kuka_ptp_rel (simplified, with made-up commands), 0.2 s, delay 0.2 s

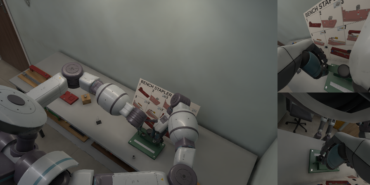R joints 109 52 -79 86 117 -109 -117, 671 -326 120, -1 2 -100, -91 42 2, 5, tips 16 50 150, 34 78 155, 9 73 153. L joints 121 4 -98 98 62 -108 132, 671 -171 113, 1 0 -100, -76 -65 -1, 21, tips 21 -35 153, 34 -76 155, 9 -77 155. Torso joints 394. Base. Camera -37 -653 1250, 58 40 -71, 58 -82 1

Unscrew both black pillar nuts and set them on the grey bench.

R: PTP_REL {A1 1.73, A2 0.17, A3 -1.91, A4 -0.13, A5 1.17, A6 0.52, A7 -0.12}
R: GRIP(35.1)
R: SET_thumb({thumb_x -0.7, thumb_y 1.8, thumb_z -0.2})
R: SET_index({index_x 0.0, index_y 0.9, index_z -0.1})
L: PTP_REL {A1 0.22, A2 -0.04, A3 0.06, A4 0.14, A5 -0.05, A6 -0.01, A7 -0.30}
L: GRIP(27.2)
L: SET_thumb({thumb_x 0.6, thumb_y 5.1, thumb_z 0.2})
L: SET_index({index_x 0.1, index_y -4.4, index_z 0.0})
L: SET_middle({middle_x 0.0, middle_y -5.1, middle_z -0.2})
SET_torso({t1 -1.7})
